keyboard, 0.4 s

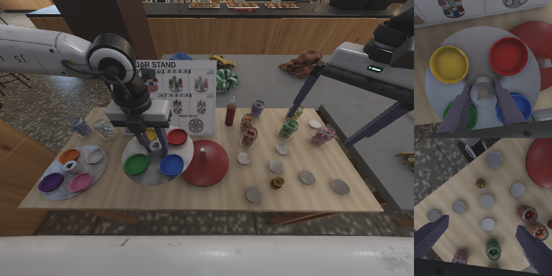R 285 260 238, 0 100 0, -71 0 71, 128. L -154 362 237, -1 100 0, 100 1 -1, 41. Base. Head 0 53. Camera 499, 0 80 60, 100 0 0

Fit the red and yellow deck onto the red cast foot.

L> d104 r12 w13 x10
